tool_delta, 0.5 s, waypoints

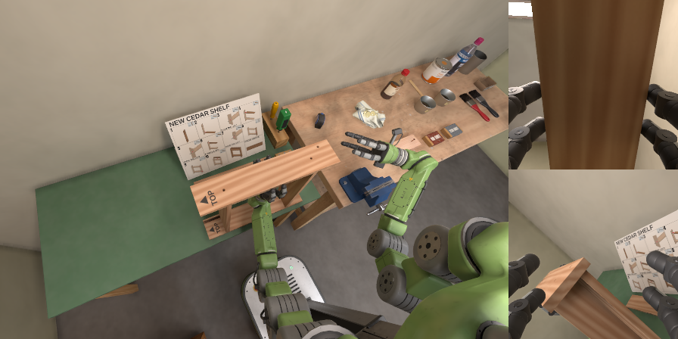R 405 623 418, -97 -7 23, 12 69 71, 95, tips 18 -55 147, 18 56 147, -18 56 146, -18 -56 147. L 121 630 288, 0 -100 0, -40 0 92, 88, tips 19 53 146, 18 -51 146, -18 -51 146, -18 53 146. Base. Camera 1035, 10 90 43, 99 -11 0

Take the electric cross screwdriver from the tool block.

R499505503498500498494t500506500i500495500m500494500r500504500 L500500500500500500507t500503500i500496500m500495500r500503500 B500500500
